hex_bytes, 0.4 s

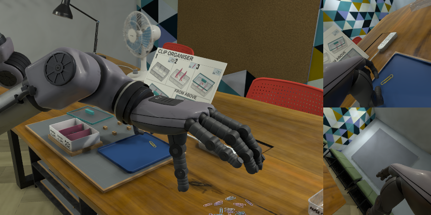R 77 253 400, 45 82 -34, 77 -55 -31, 96, tips 15 -12 123, 26 105 124, 5 106 125, -16 106 122, -40 102 103. L -52 538 1100, 0 100 0, -92 0 -38, 9, tips 15 -29 109, 22 -64 110, 5 -44 74, -11 -40 66, -27 -38 59. Base. Camera 589, 0 37 93, 100 0 0

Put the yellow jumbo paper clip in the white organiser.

8008008008008008000008008008008008008008008008008008008008008008008657758127F3808804E81800800800800800800800800800800800800800800800800800800
